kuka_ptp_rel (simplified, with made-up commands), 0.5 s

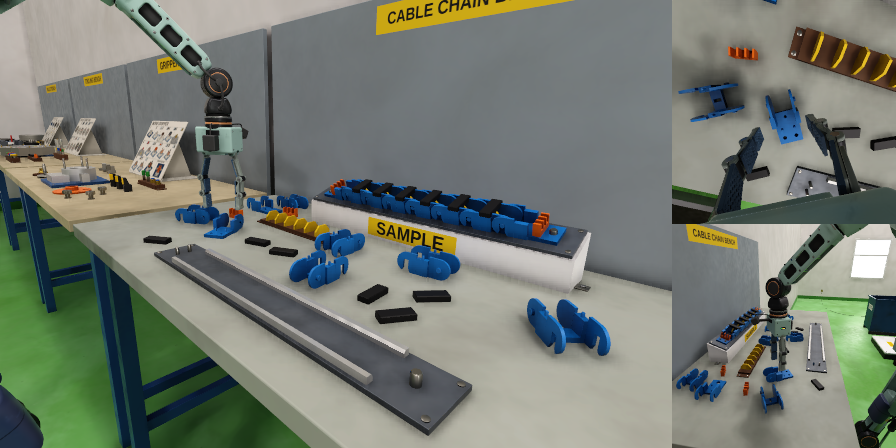R joints -12 45 -27 95 27 46 -51, 555 -65 81, 0 0 -100, 41 -91 0, 76. Torso joints 427. Base. Camera -30 -858 282, 78 57 -26, 60 -80 2

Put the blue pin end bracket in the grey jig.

PTP_REL {A1 0.06, A2 0.72, A3 0.19, A4 -0.60, A5 -0.01, A6 0.13, A7 0.27}
